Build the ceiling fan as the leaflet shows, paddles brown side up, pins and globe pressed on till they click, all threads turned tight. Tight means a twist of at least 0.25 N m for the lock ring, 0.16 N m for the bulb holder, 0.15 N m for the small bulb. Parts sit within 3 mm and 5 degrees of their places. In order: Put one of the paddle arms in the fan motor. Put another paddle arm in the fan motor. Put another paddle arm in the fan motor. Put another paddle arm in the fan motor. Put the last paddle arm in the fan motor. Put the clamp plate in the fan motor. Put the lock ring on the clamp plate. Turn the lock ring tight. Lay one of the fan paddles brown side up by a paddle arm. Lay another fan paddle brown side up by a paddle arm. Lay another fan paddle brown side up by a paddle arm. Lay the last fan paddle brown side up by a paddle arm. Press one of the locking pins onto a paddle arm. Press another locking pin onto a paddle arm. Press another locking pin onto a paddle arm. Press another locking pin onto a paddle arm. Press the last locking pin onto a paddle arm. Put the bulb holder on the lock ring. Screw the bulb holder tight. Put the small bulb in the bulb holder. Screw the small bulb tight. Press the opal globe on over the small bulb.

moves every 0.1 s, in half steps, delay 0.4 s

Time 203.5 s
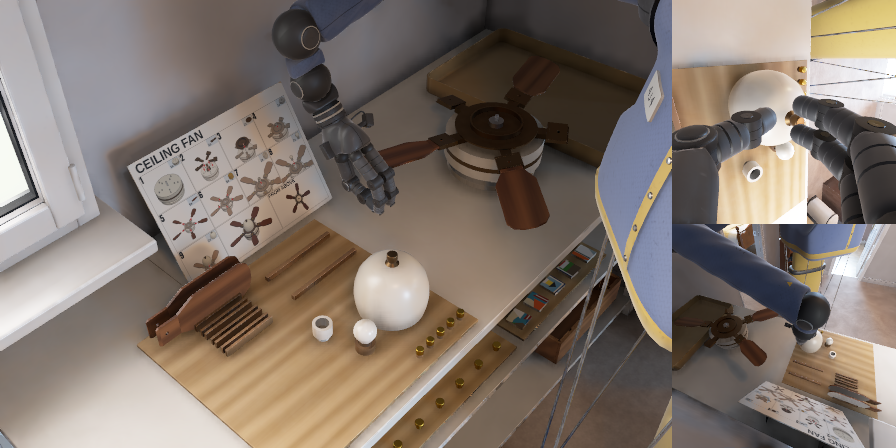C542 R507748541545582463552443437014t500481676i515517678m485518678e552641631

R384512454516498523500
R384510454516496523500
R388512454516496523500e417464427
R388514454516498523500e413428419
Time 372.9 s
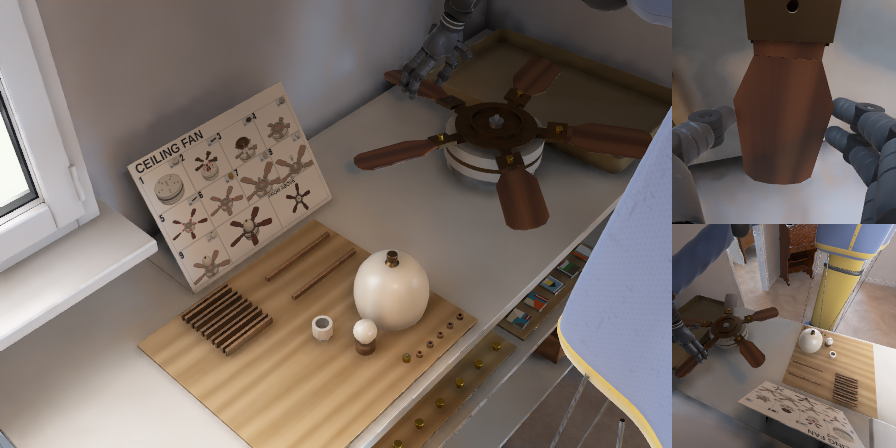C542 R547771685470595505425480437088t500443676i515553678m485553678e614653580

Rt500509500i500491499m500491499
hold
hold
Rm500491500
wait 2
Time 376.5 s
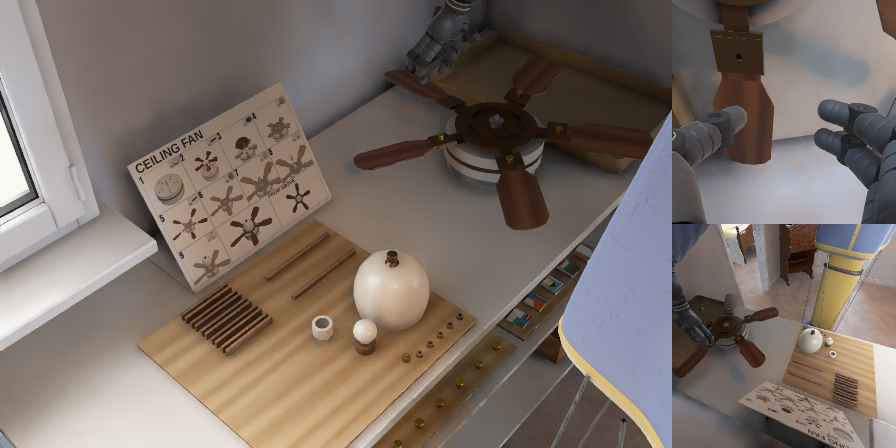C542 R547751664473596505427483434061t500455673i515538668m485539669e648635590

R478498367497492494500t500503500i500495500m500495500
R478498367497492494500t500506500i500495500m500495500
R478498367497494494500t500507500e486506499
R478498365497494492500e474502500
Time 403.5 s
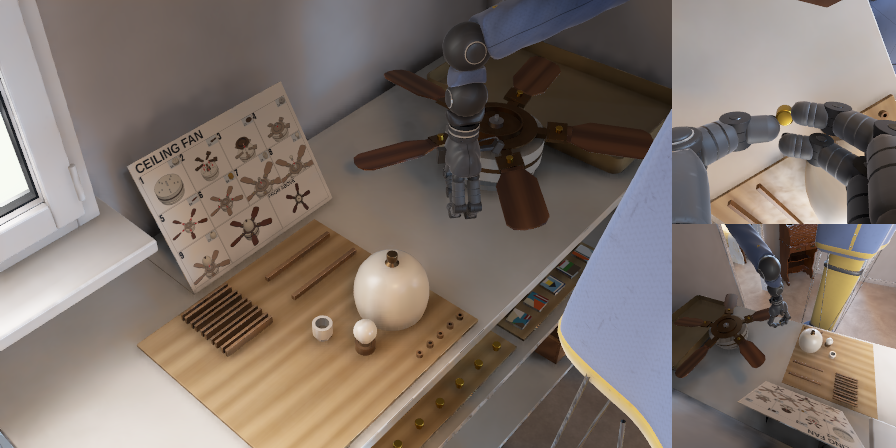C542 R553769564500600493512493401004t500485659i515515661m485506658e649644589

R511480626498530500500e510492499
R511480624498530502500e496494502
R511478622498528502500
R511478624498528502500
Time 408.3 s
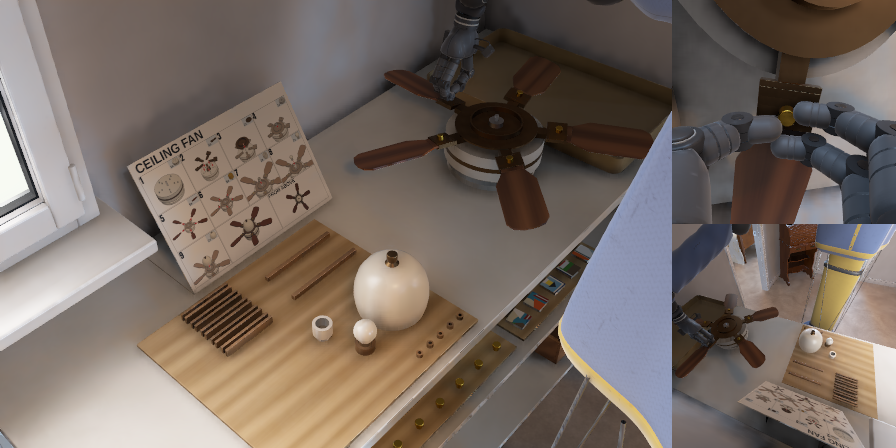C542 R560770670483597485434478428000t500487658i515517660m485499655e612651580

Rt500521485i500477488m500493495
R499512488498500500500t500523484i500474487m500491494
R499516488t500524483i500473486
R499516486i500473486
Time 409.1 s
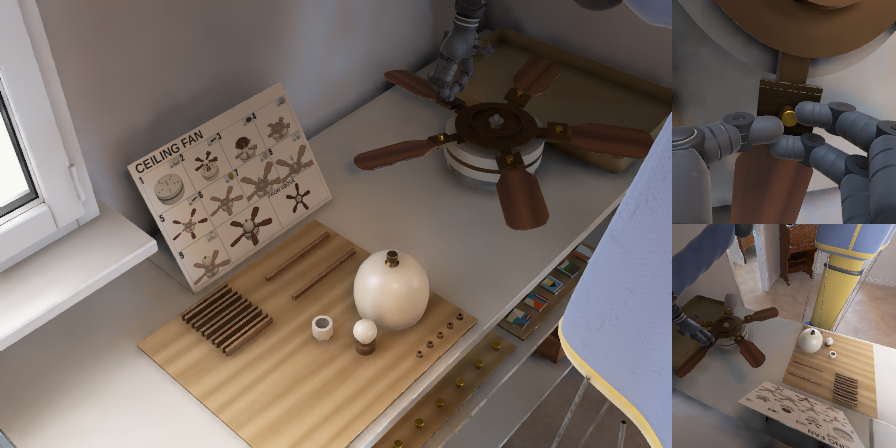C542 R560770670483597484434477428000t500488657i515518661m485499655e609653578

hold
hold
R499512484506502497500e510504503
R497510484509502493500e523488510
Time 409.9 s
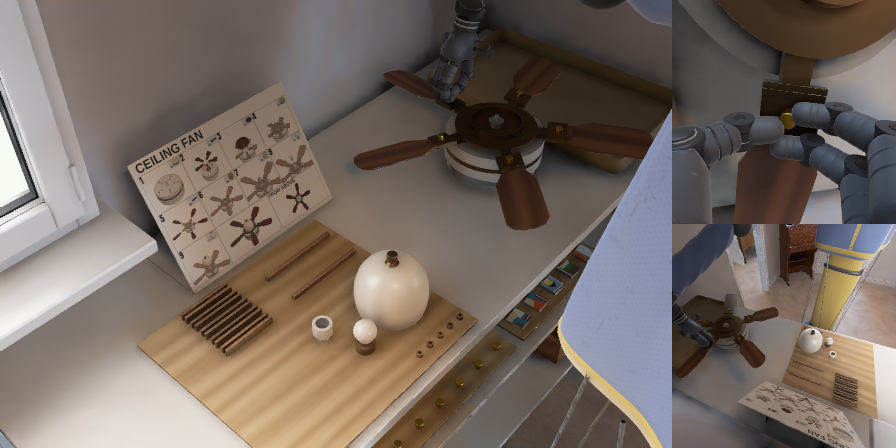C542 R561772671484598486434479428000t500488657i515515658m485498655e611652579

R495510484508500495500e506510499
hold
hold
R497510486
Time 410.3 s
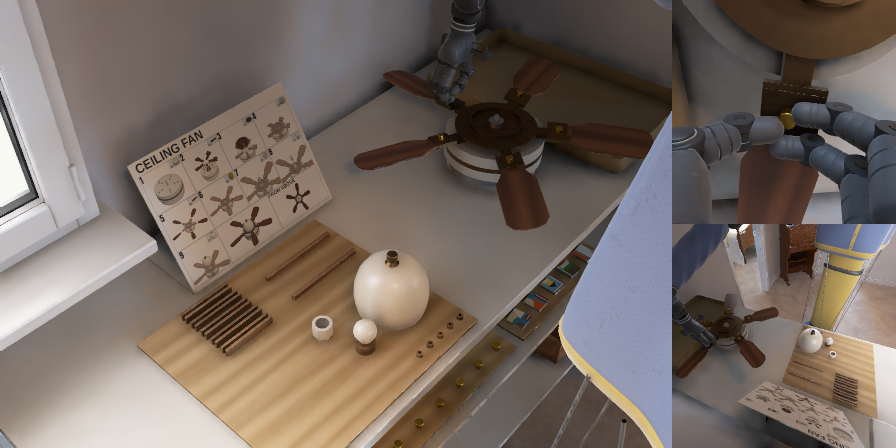C542 R561771670489599495433489427000t500488657i515515658m485498655e621647584

hold
R499504488
R499500488
R499500488
hold
R499500488
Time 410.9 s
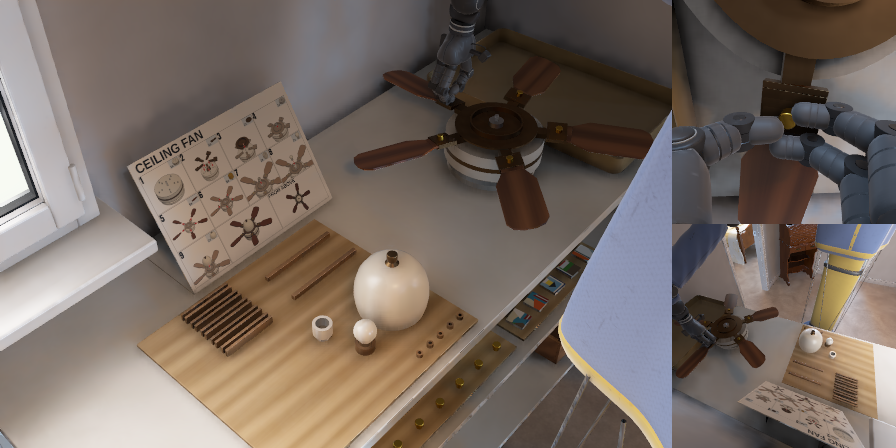C542 R561771670491600497432491427000t500488657i515515658m485498655e624646585

hold
hold
Rt500519487i500479491m500494496
Rt500516489i500482492m500497497
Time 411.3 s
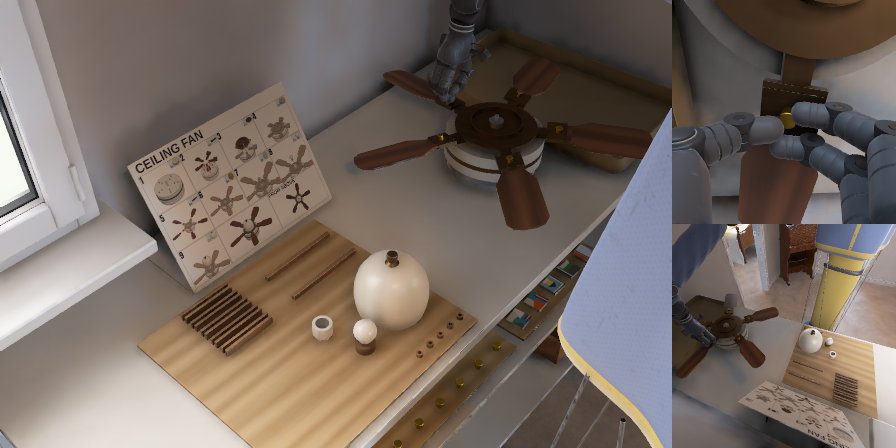C542 R561771670491600497432491427000t500488657i515515659m485498655e625645585

Rt500513492i500484494m500499499
Rt500510494i500487495m500502500
Rt500507496i500490497m500504501
Rt500505498i500492499m500505503
Rt500504498i500493499m500505503
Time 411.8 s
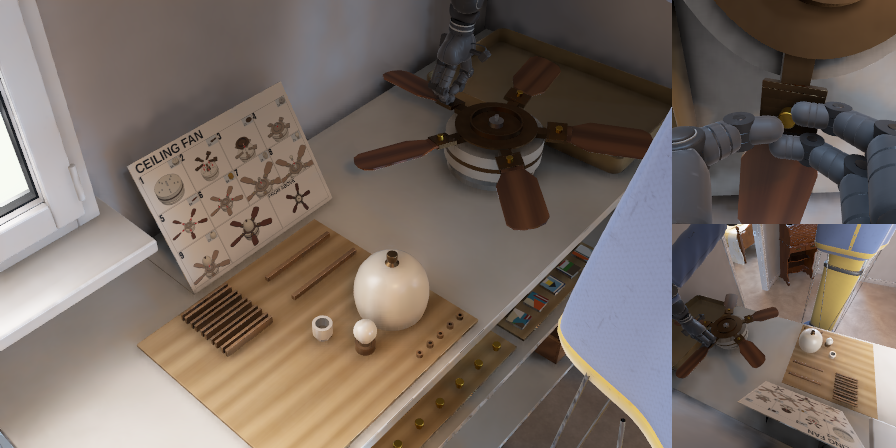C542 R560771670491600497432491427000t500488658i515515659m485498655e625645585

Rt500504498
Rt500503499i500495499
R501502492t500501499i500498499m500499499
R501498492t500499500i500501500
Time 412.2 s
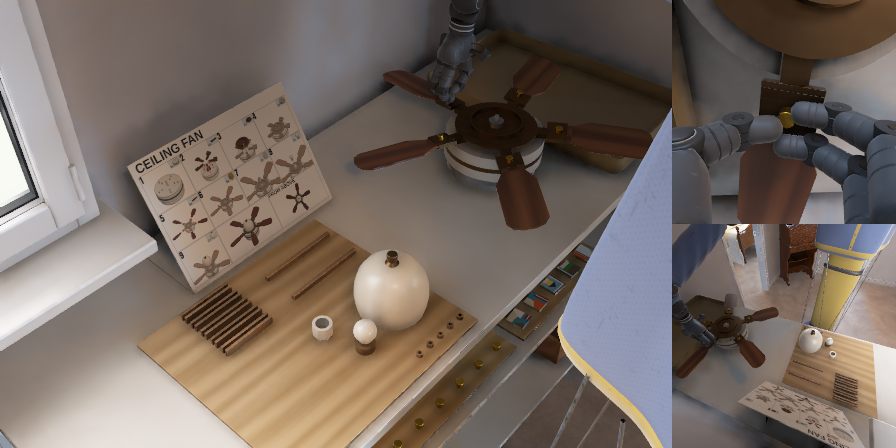C542 R560771670491600497432491427000t500487658i515515660m485501656e625645585

Rt500498500i500502500m500500499
Rt500497500i500504500m500503500
Rt500496500i500505500m500505500
Rt500493500i500508500m500514501
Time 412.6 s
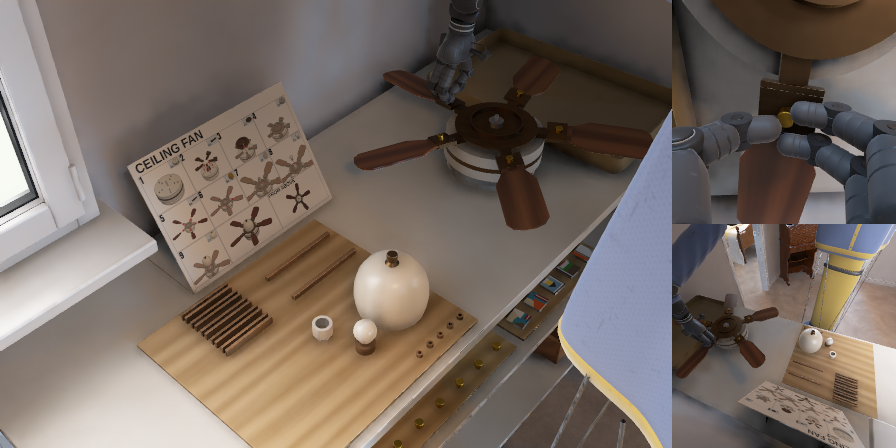C542 R560770670491600497432491427001t500486658i515515660m485504658e625645585

Rt500495500i500505500m500513502
Rt500498500i500504500
Ri500501500
R501496494m500502501
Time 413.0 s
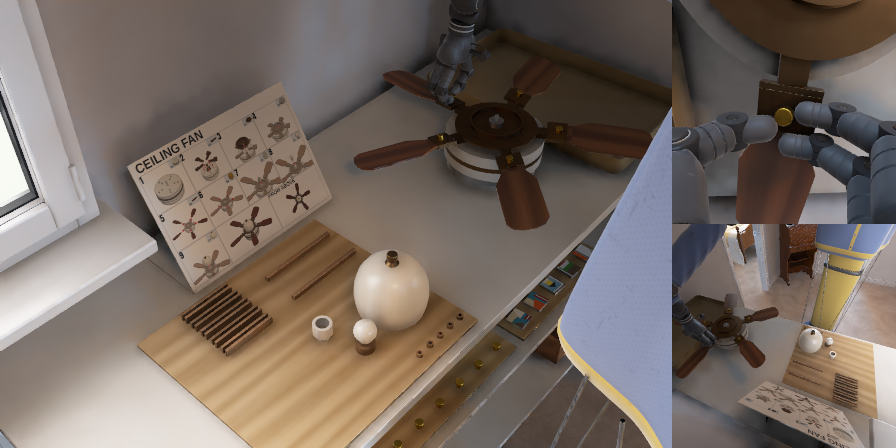C542 R560771669491600497432491427009t500482659i515519660m485507658e626645585

R503496494494500503500
R507496491484500505500i500499500
R509496491481498508500i500497500m500501500e398544461
R503490492483498510500
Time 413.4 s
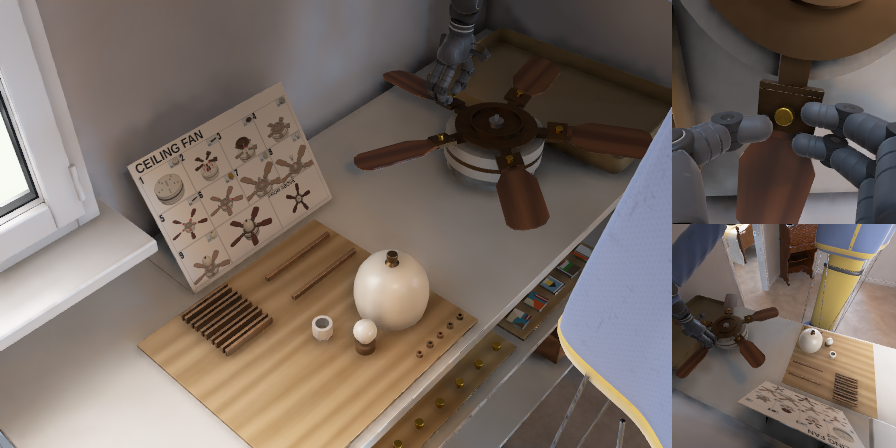C542 R560771670491600497432491427020t500478658i515524660m485519659e626645585

R505484492487498507500
hold
Ri500499500
hold
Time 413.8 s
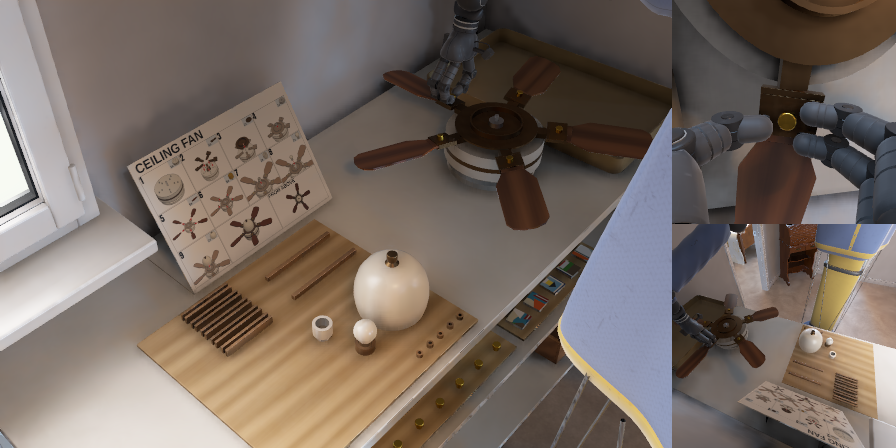C542 R562771669486598485434480428020t500479659i515522660m485520660e615649582

hold
hold
hold
R503494486e493514495
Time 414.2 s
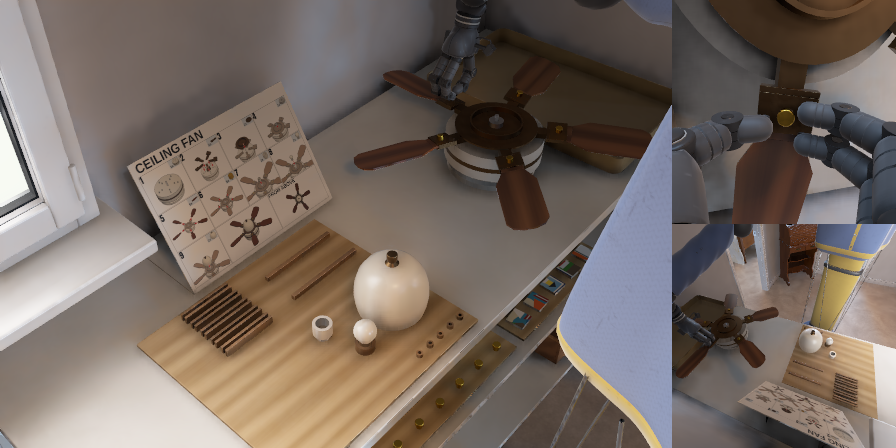C542 R561769669484597481435475428019t500479659i515521660m485520660e609652579

R505492484
hold
R503494488
hold
hold
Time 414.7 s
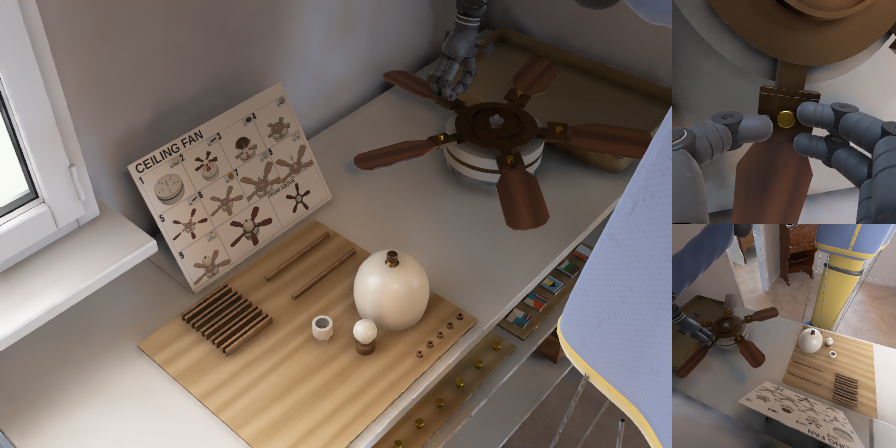C542 R561770669484597481435475428019t500479659i515520660m485520660e609652579

R501496490
R501496492t500504500i500496500m500496500
R501496492t500501499i500499499m500499499
Rt500503499i500497499m500498499
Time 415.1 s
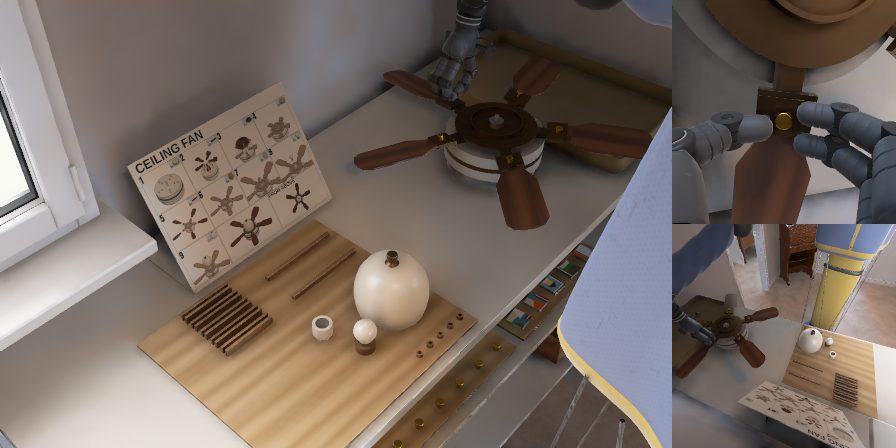C542 R562769668484597481435475429019t500479659i515520660m485520660e609652579

Rt500499500i500499500m500500501
Rt500501500i500498500m500498500
Rt500503499i500497499m500497499
Rt500500501i500500501m500499500
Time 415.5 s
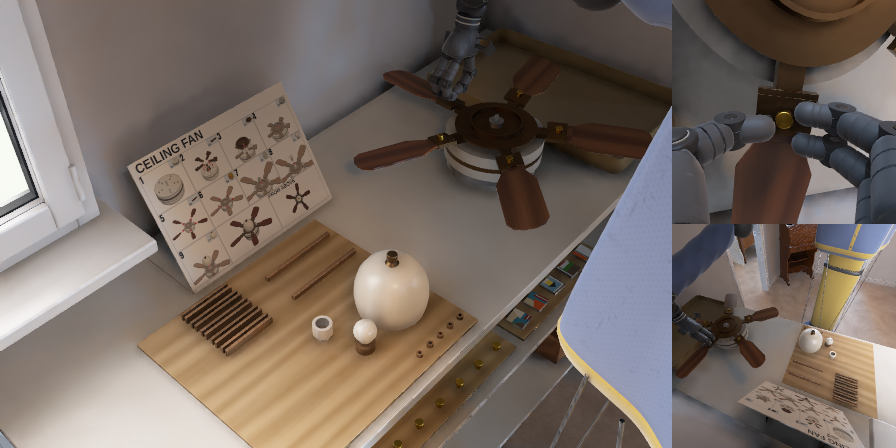C542 R561770669484597481435475429015t500481658i515518660m485518660e609652578

Rt500502500i500499500m500499500
Rt500499501i500500501m500500501
Rt500502499i500498499m500498500
Rt500504500i500495500m500496500
Rt500505500m500495500
Rt500499501i500499501
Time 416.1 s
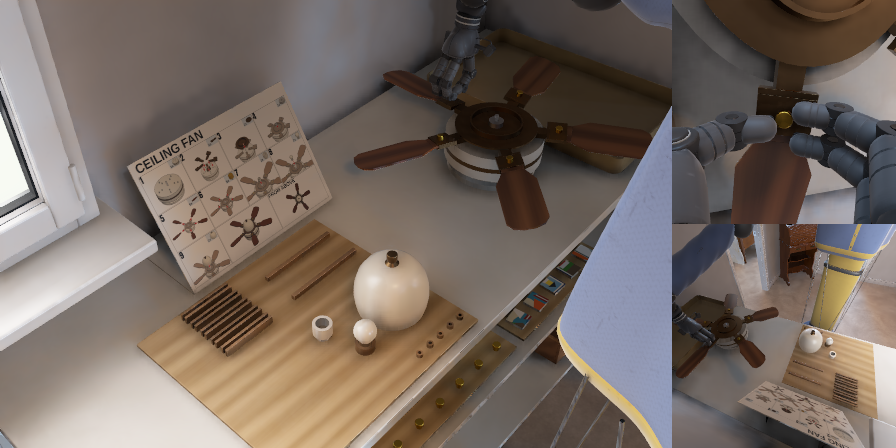C542 R561770669484597481435475429012t500482658i515516660m485516660e609652578

Ri500501500m500495501
Rm500495500
Rt500501499i500499499m500500499
Rt500504499i500496499m500500499
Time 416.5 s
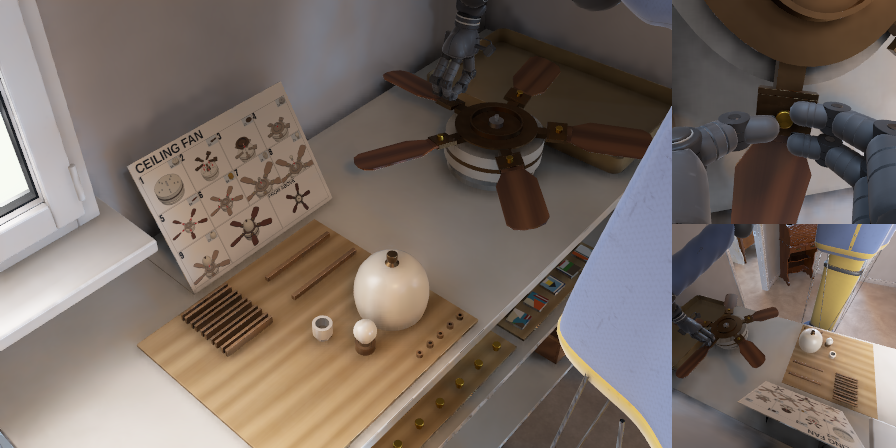C542 R561770669484597481435475429008t500484658i515514660m485514660e609652578

Rt500505497i500495498m500499498
Rt500505498i500495498
hold
Ri500494497
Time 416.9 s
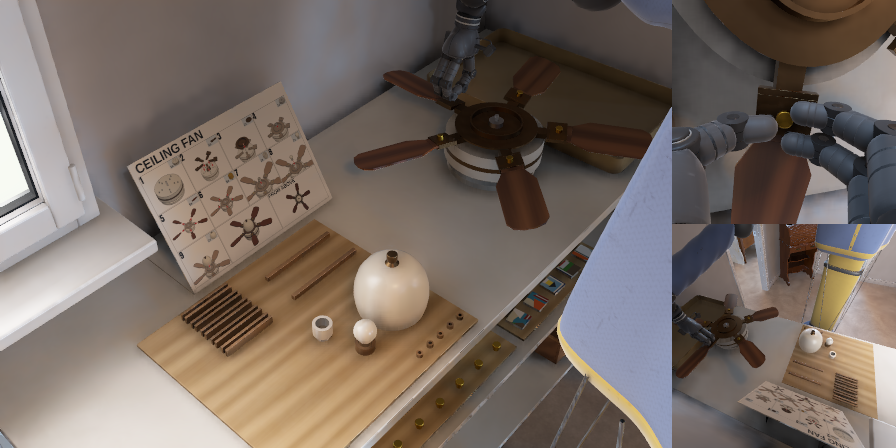C542 R561770669484597481435475429006t500483659i515515660m485508660e609653578

hold
hold
R499498492
R497498492
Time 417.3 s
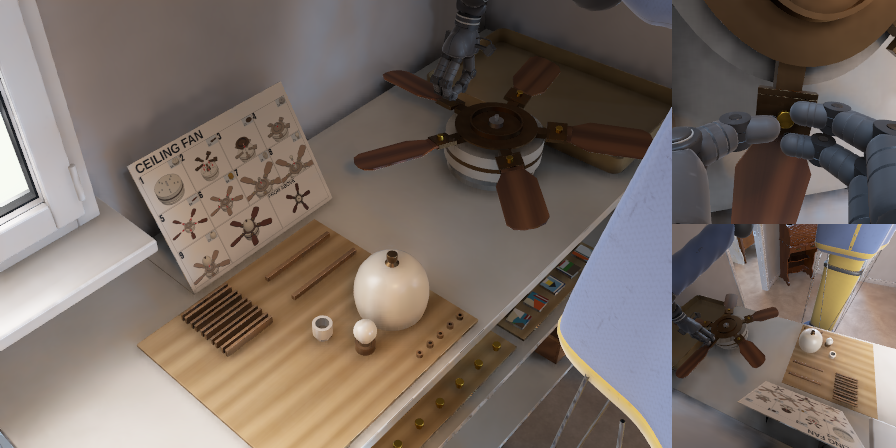C542 R561769669484597481435475429004t500485658i515514661m485508658e609652578

R495500494
R495500494e500506498
R497500492e504504500
Re500508498
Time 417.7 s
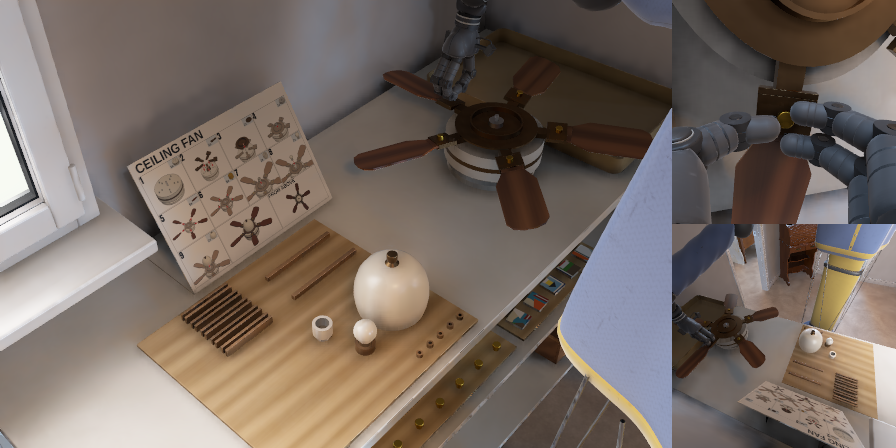C542 R561769669484597481435475429004t500485658i515515660m485508658e608653578

hold
hold
Rt500502499i500496499
R501494492t500500499i500499500
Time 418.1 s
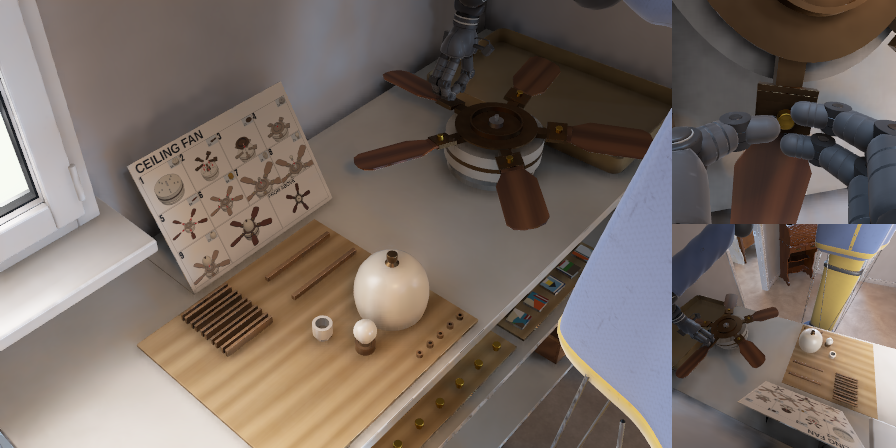C542 R561770669484597481435475429004t500485658i515515660m485508658e609652579

Rt500498500i500502500m500502500
Rt500497500i500503500m500503500
Rt500496500i500504500m500505500
Rt500492500i500508500m500511501
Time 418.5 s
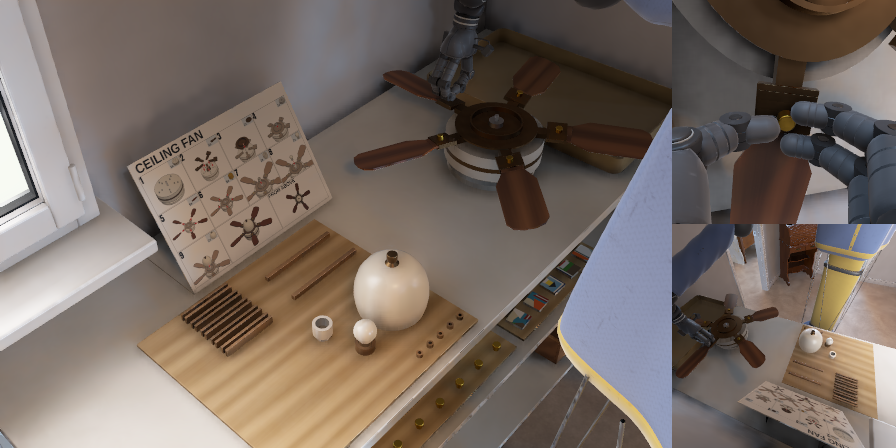C542 R560770669484597481435475428004t500485658i515515661m485508658e609652579

Rt500485502i500515500m500519502
Rt500482505i500520507m500525508
Rt500484506i500515505
hold
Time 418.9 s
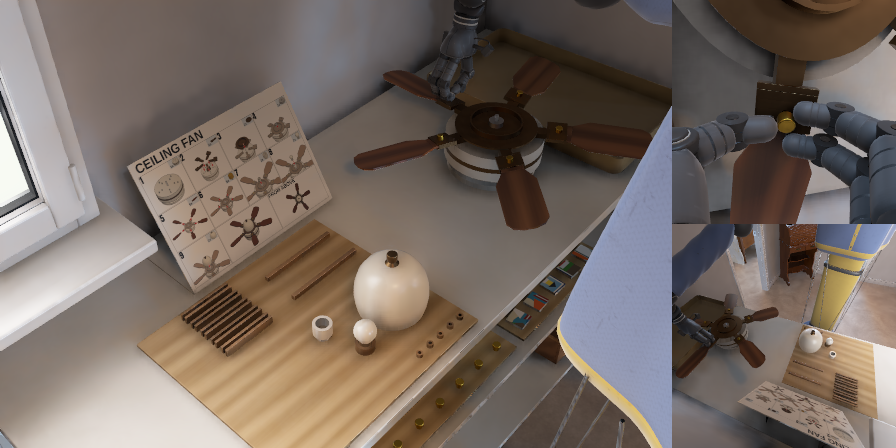C542 R560770669484597481435475428009t500482658i515518661m485510658e609652579

Rt500496502
Rm500502500
hold
R503492492
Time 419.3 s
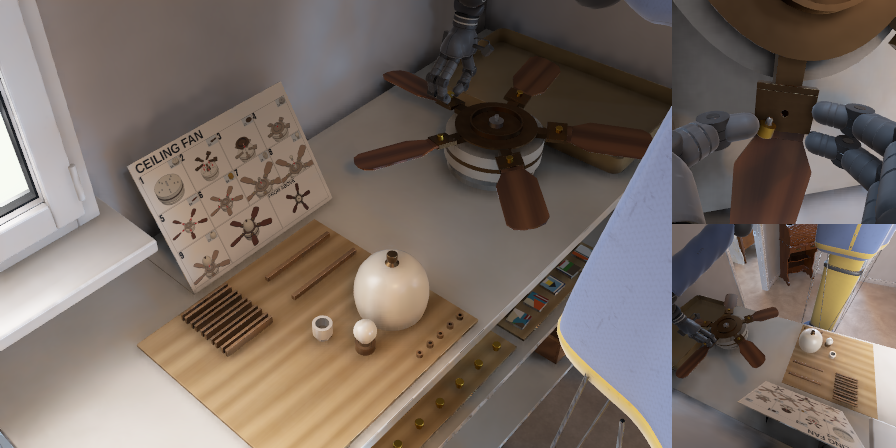C542 R560770669484597481435475428044t500466661i515534665m485531663e609651579

R503488492
R503486492
R503484492
R505480492
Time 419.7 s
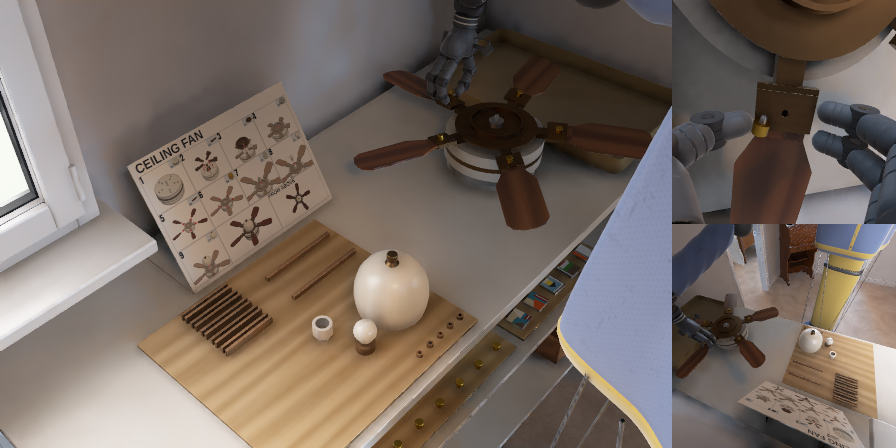C542 R560770669484597481435475428056t500460665i515539666m485538666e609652579

R505476490
R503472488
R501470484
R496468476
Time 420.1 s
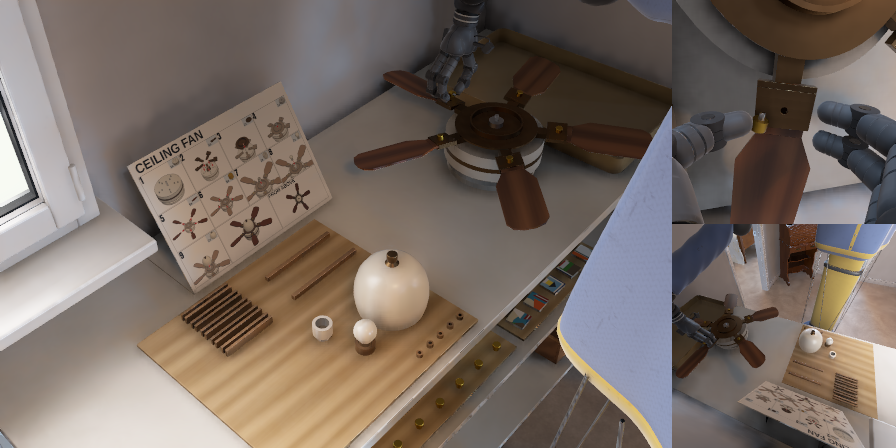C542 R560768670484597481435475428056t500460665i515539666m485538666e609650579

R491474471
R491484467
R489490469
R492490473
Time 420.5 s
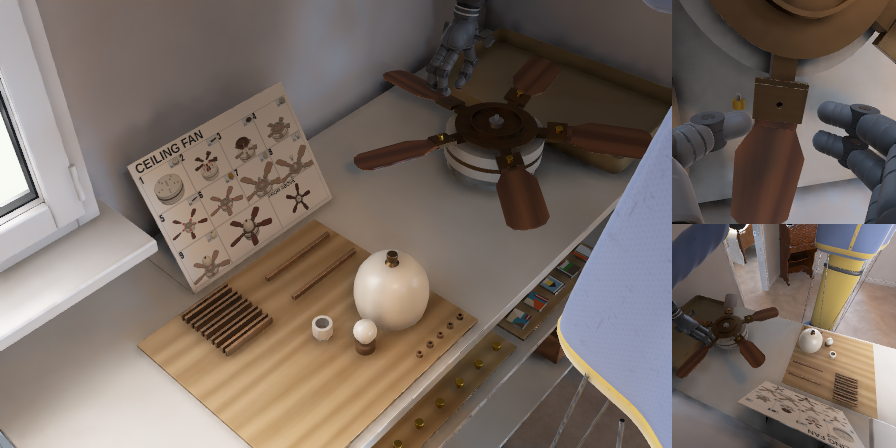C542 R560763669484597481435475428056t500460665i515539666m485538666e613645582

R494494478
hold
hold
hold
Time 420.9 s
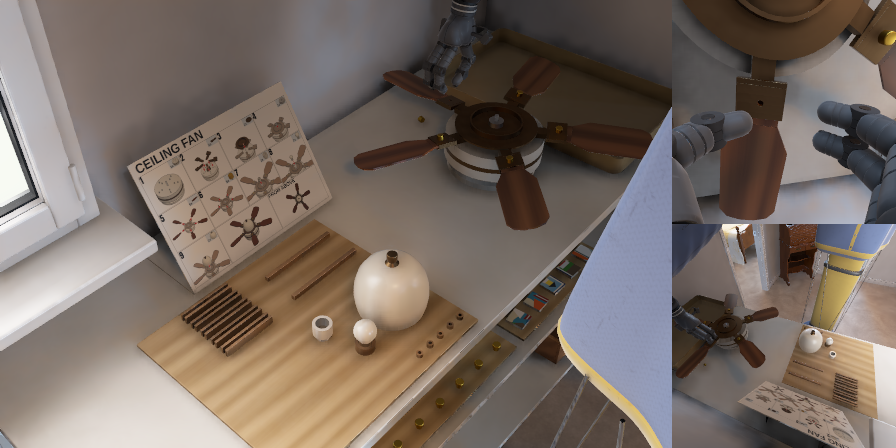C542 R557759665484597482435476428056t500460665i515539666m485539666e621639585

hold
hold
R503496494
hold
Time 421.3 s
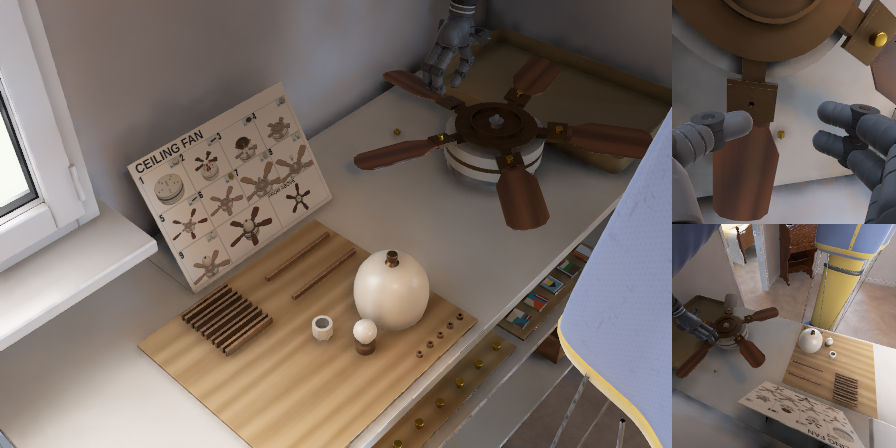C542 R556759663484597481435475428056t500460665i515539666m485539666e623638586

R501498494
R501498494
hold
hold
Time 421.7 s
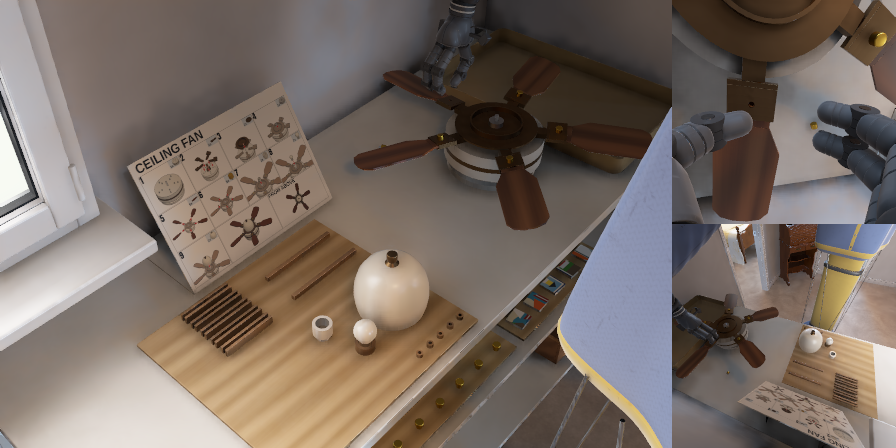C542 R556759663484597481435475428056t500460665i515539666m485539666e623638586

hold
hold
hold
hold
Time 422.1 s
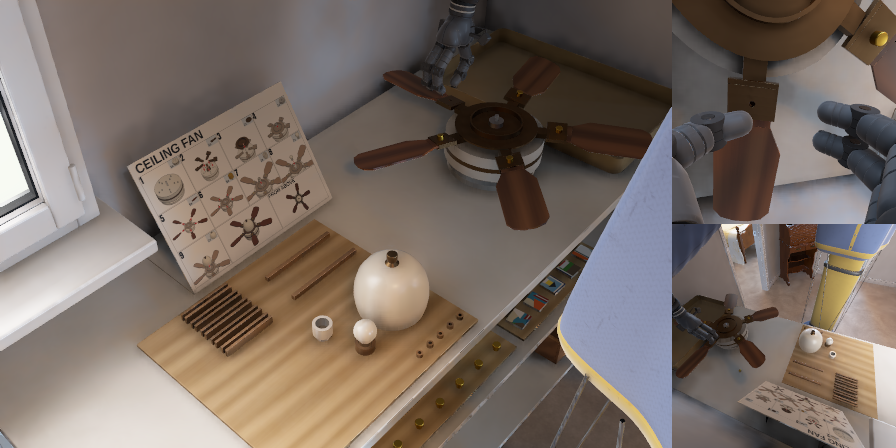C542 R557759663484597481435475429056t500460665i515539666m485539666e622638585

hold
hold
hold
hold
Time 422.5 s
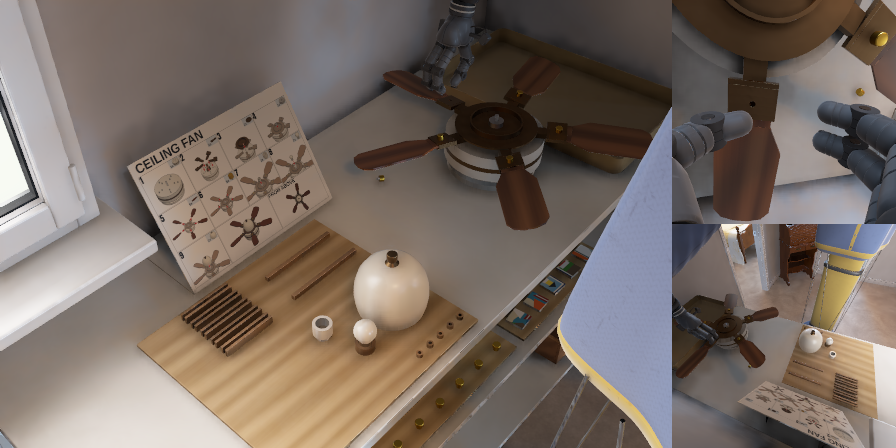C542 R557759663484597481435475428056t500460665i515539666m485539666e622638585

hold
hold
hold
hold
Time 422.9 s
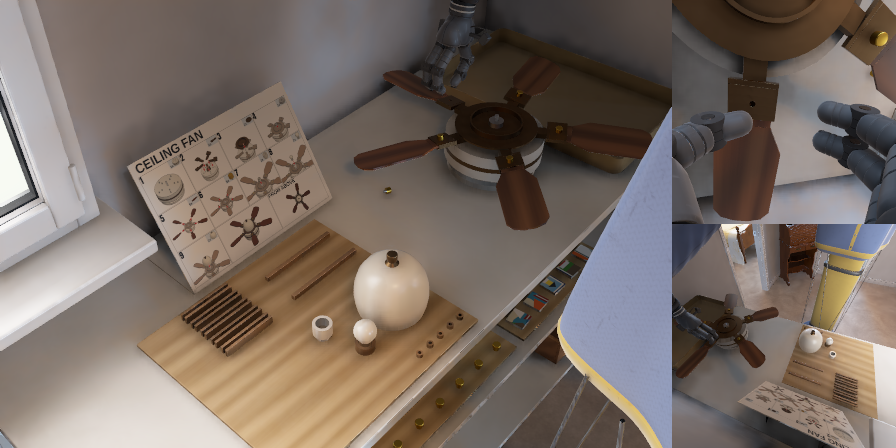C542 R557759663484597481435475428056t500460665i515539666m485539666e622638585

hold
hold
hold
hold
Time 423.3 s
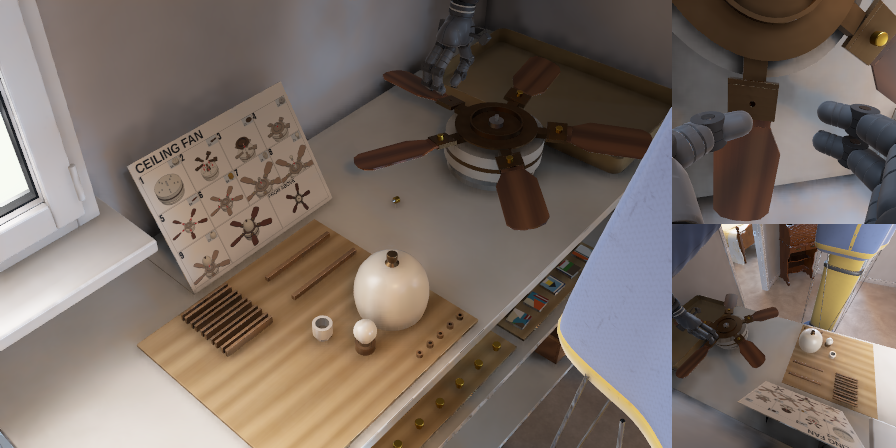C542 R557759663484597481435475428056t500460665i515539666m485539666e622638585

hold
hold
hold
hold
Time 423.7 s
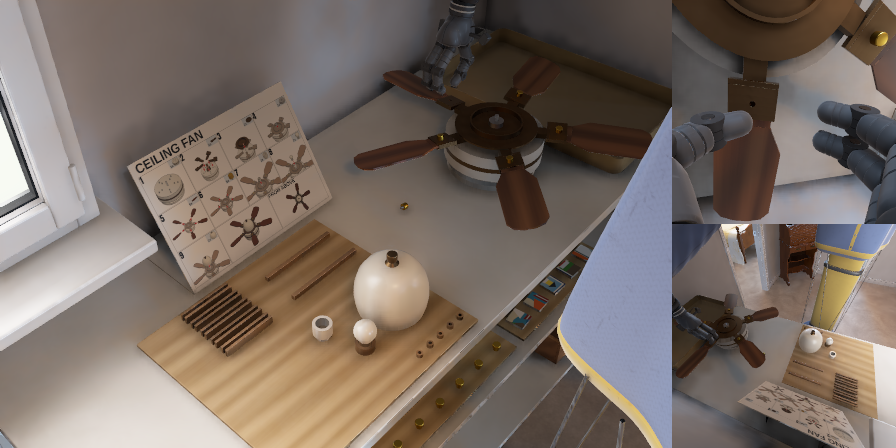C542 R557759663484597481435475428056t500460665i515539666m485539666e622638585

hold
hold
hold
hold
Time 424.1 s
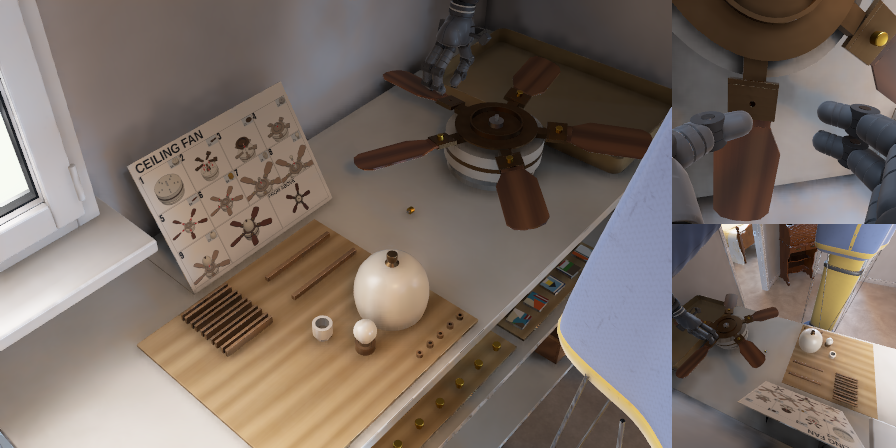C542 R557759663484597481435475428056t500460665i515539666m485539666e622638585

hold
hold
hold
R503478490500502500500t500507494i500492494m500492494
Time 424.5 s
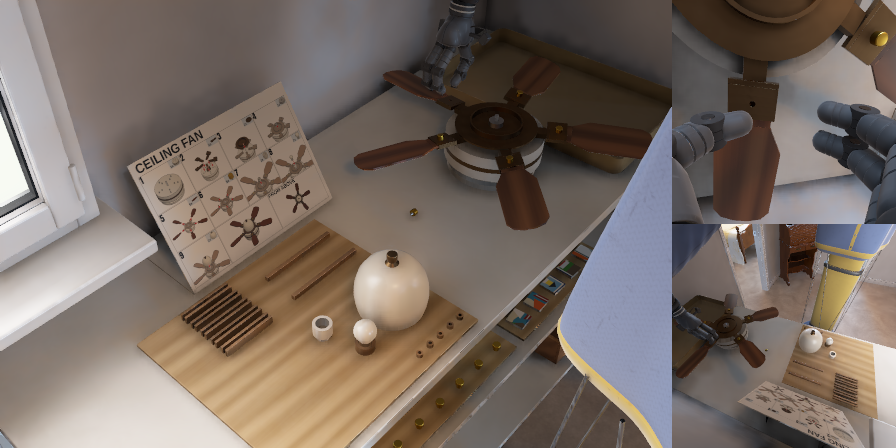C542 R557759663484597481435475428056t500460665i515539666m485539666e622638585

R504462482t500512494i500488494m500488494
R498470458502506498500t500511495i500489495m500489495e547492512
R486486431504510496500i500491498m500491498
R478496414505512493500
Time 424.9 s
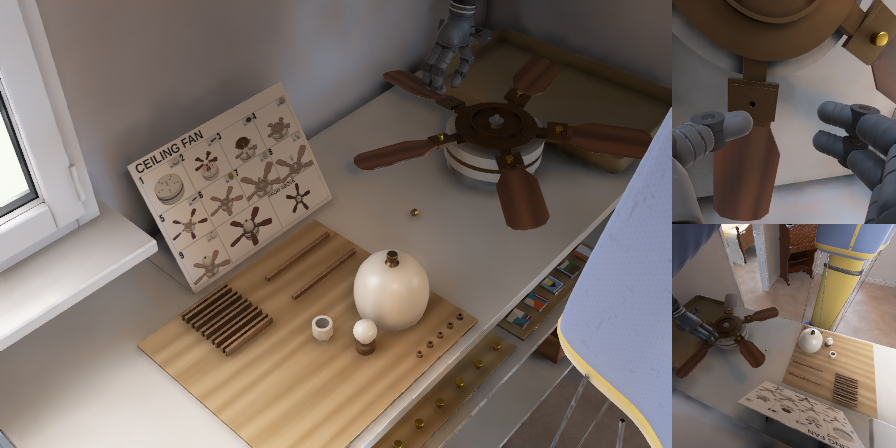C542 R557759663484597481435475428056t500460665i515539666m485539666e622638585

R471500400505514493500t500501500i500495500m500495500
R466504385507518493500t500505500i500495500m500495500
R465506381507518491500t500503500i500501500m500501500
R465508377505518492500t500500501i500499500m500499500
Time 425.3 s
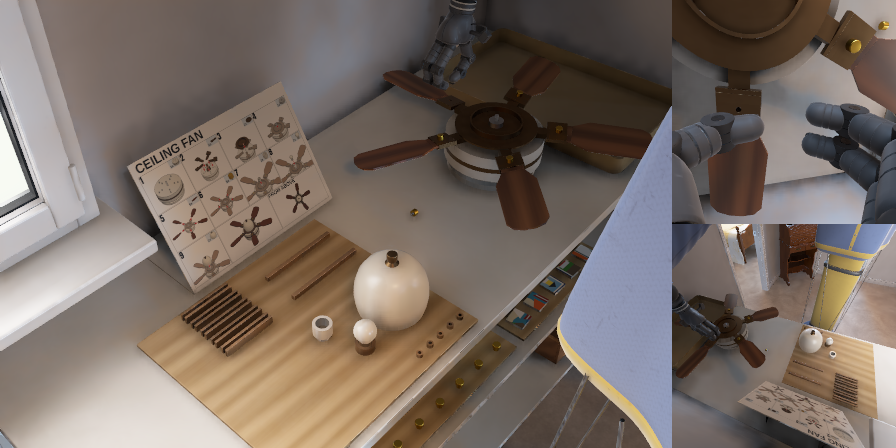C542 R555754655485598484431478431032t500472658i515527660m485527660e637634589

R463508377505518492500t500504500i500498500m500498500e490514499
R465508379505518492500t500501500i500498500m500498500e478510498
R465506379503518492500
R466508385503518490500t500500499
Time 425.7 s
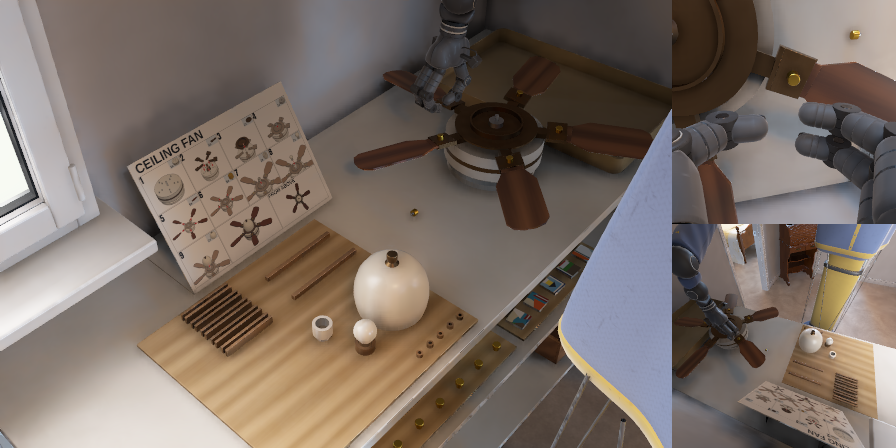C542 R549755632489599492422487439024t500475658i515521660m485521660e649635590

R471516398503514492500t500503498i500498499m500498499
R477524424501510494500t500499500i500500501m500500501
R490530459500506496500t500501500i500499500m500499500
R497528484t500500501
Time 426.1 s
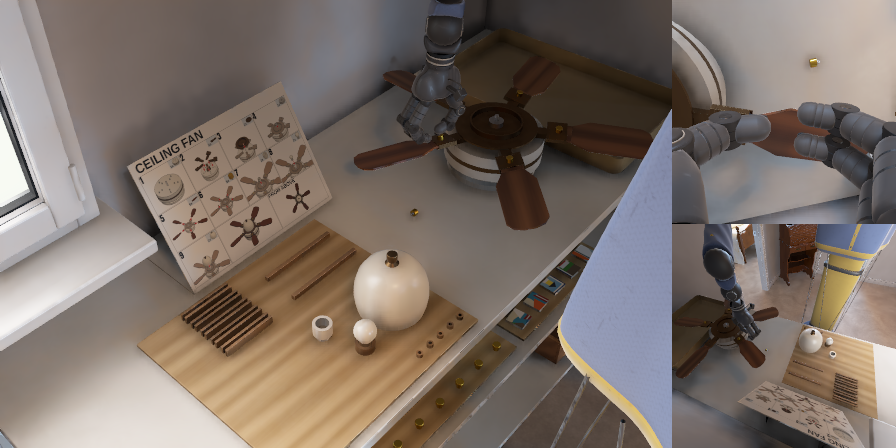C542 R542758606495600498413494451021t500477659i515521660m485520660e647637590

R499516494t500501500
R500502496500500500500t500501501
hold
hold
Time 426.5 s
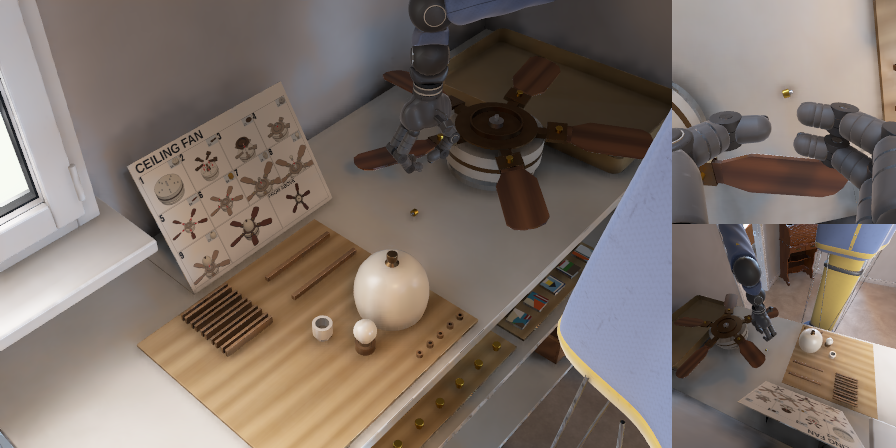C542 R537762591499600500409500458020t500477658i515520660m485520660e639642588

hold
hold
R498498500
R498498502
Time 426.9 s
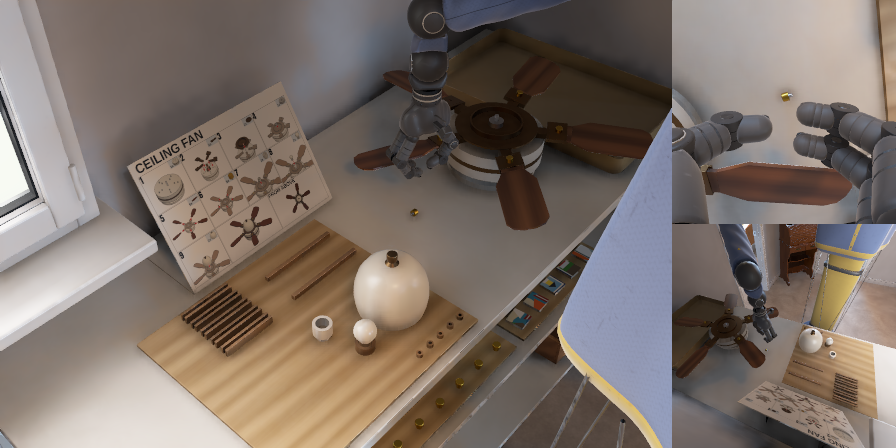C542 R537766590500600500409500458019t500478659i515520660m485520660e638644588

hold
hold
R502492496500512500500
R504488496498526502500t500501500e508500501
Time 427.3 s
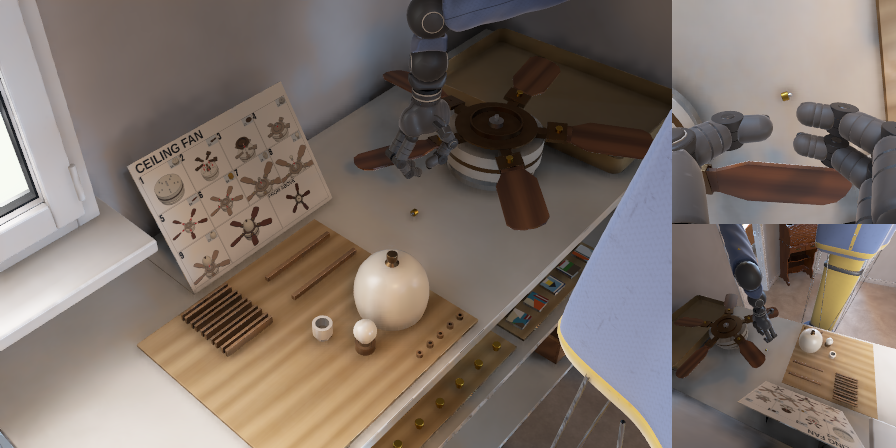C542 R537766590500600500409500458019t500479659i515520660m485520660e638644588

R505490493498540502500
R507494493496550504500
R507500493496556504500
R507498493499558506500
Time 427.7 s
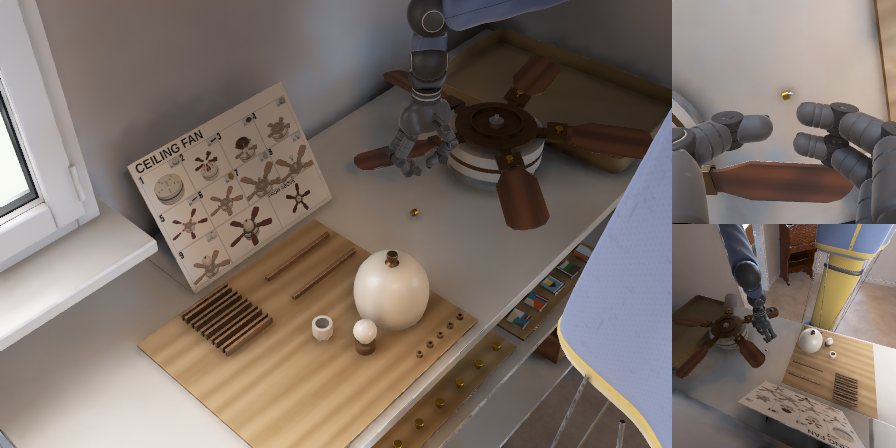C542 R537765590500600500407499464019t500479659i515520660m485520660e639644588

R507498491499558506500
R507498491499558506500e534518499
R509498491499558506500
R509498491499558506500
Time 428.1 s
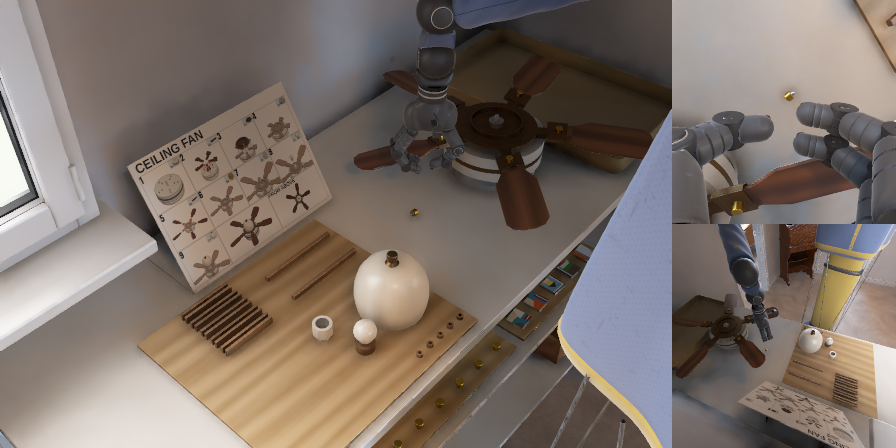C542 R538764589496600498400496502018t500479659i515520660m485520660e644646588

R507500493501558506500
R507502491503556506500
R507506489503556506500
R507514489503558506500e514520495
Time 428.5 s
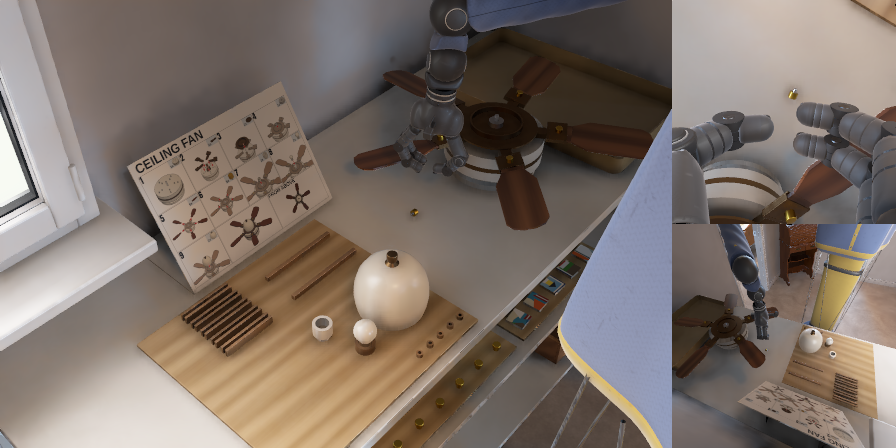C542 R540765588491600500409492540018t500479659i515520660m485520660e651651588

R509538491502558504500
R505556493502554504500
R505578493502540504500
R504586496504524504500
